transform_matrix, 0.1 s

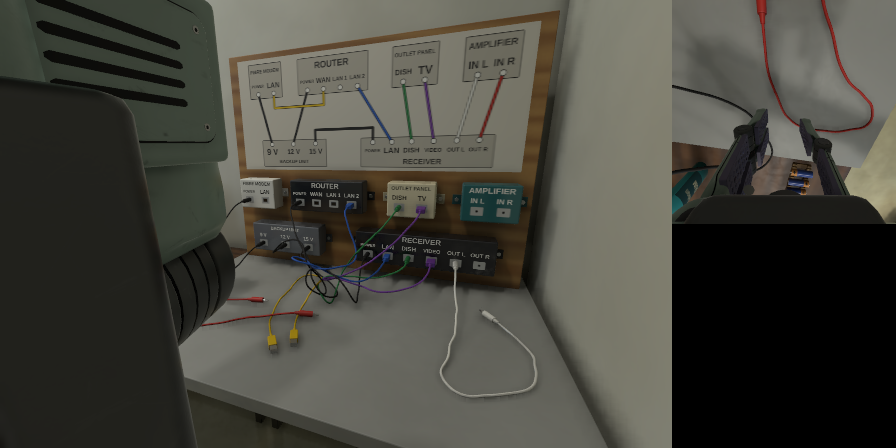R 556 322 850, 0 0 -100, -98 -17 0, 40. Base. Camera 80 -220 1130, 90 35 -25, 35 -94 -2
matrix: 0.173 -0.985 0.001 0.556 -0.985 -0.173 -0.001 0.322 0.001 0.000 -1.000 0.850; gripper: 0.040
base: 0.000 0.000 0.000

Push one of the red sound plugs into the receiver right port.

matrix: 0.195 -0.981 -0.004 0.558 -0.981 -0.195 -0.011 0.293 0.010 0.006 -1.000 0.854; gripper: 0.037
